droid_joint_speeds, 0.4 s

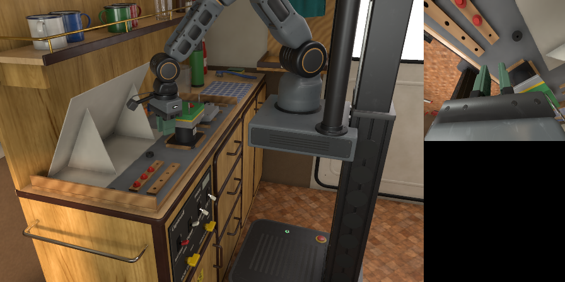R joints -42 32 106 -5 39 -16, 406 297 929, 7 -1 -100, 88 -46 7, 19. Torso joints 537. Base. Camera -80 1121 1341, 34 -83 -44, -93 -37 -2

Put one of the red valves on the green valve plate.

[-0.13, 0.62, -0.70, 0.16, 0.17, 0.50, 0.80, 0.000, 0.000, 0.000, 0.000]
